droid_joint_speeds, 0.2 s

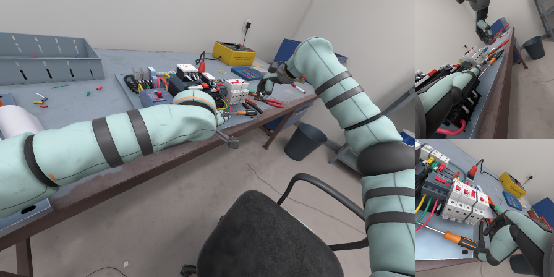R joints 95 87 -38 73 102 -96 62, 709 -481 96, 0 8 -100, 93 -38 -3, 5, tips 14 27 91, 15 52 92, 5 36 62. L joints 119 11 -64 69 65 -64 73, 625 -270 27, 11 -32 -94, -76 58 -29, 24, tips 47 -87 63, 22 -121 81, 4 -127 89. Torso joints 11. Base. Head -28 15. Camera 348 -46 313, 60 -45 -66, -41 -88 24

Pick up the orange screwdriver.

[-0.24, -0.04, 0.24, -0.26, 0.14, 0.38, -1.49, 0.95, 0.000, 0.000, 0.000, 0.000, 0.000, 0.000, 0.000, 0.000, 0.000, 0.00, 0.00, 0.00, 0.00, 0.00, 0.00, 0.00, 0.70, 0.000, 0.000, 0.000, 0.000, 0.000, 0.000, 0.000, 0.000, 0.000, 0.000, 0.000, 0.000, 0.00, 0.00, 0.00]
